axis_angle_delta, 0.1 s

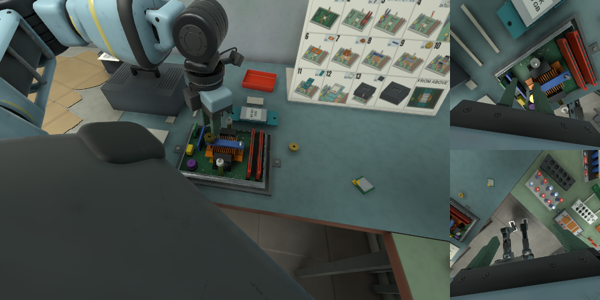R 389 -192 316, 0 0 -100, 0 -100 0, 110. L 405 290 68, 1 0 -100, -24 -97 0, 32. Base. Head 43 54. Camera 199 50 400, 43 40 -81, 69 -73 0

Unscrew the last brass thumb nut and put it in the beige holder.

right position: -0.1 0.0 0.1; rotation: -0.23 -0.97 -0.10 0.1
left position: -2.2 0.7 -0.1; rotation: 0.52 0.66 -0.55 0.9; gripper: 3.2
